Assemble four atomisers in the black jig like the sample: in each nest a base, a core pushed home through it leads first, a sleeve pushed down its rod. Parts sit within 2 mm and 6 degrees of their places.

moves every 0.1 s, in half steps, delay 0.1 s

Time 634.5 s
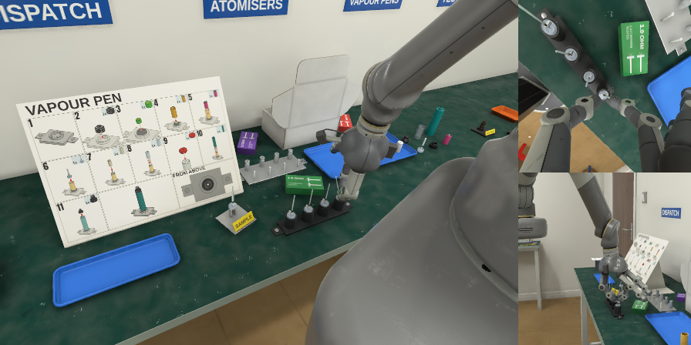C538 R557616391497599512519489597012t500481676i530624657m500517678r470625657e605466353

R487494503497500479500e446492531
R488494501495500478500e441494533
R487496503495500478500
R489498504495500482500
R493498501497500487500
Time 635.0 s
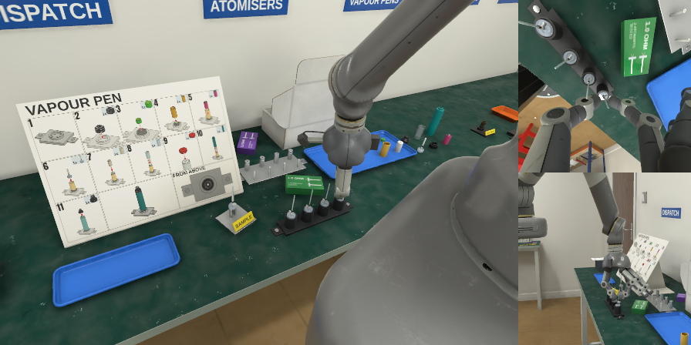C538 R554615392516598509517488598012t500481676i530624657m500517678r470625657e591465361

R498498499499500493500
hold
hold
Rt500504500m500497500
Rt500505500m500496500
hold
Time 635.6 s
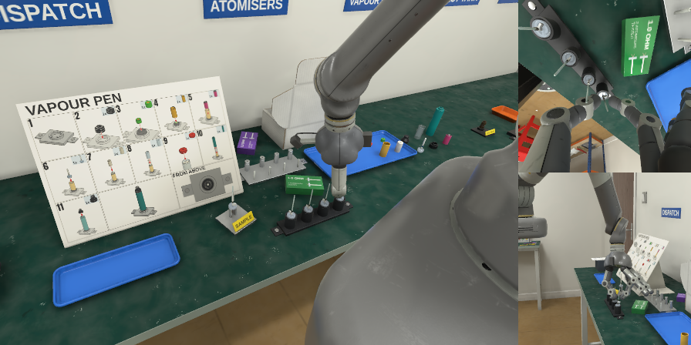C538 R554615392521597508517489598010t500483676i530624657m500516678r470625657e588465362

Rt500505500m500496500
Rt500505500m500496500
Rm500496500
Rt500504500m500495500
Rt500501499i500499501m500497498r500499501
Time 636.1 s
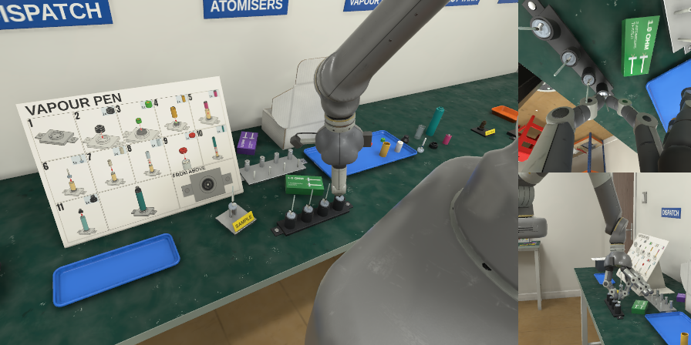C538 R554615392521597508517489598000t500488676i530624657m500511678r470625657e588465362

Rt500502499i500494505m500496498r500495504
Rt500504499i500493506m500494498r500493506
Ri500492506r500493506
Rt500505498i500493506m500493498r500492506
R503498499502500505500t500506497i500492506m500490496r500492506
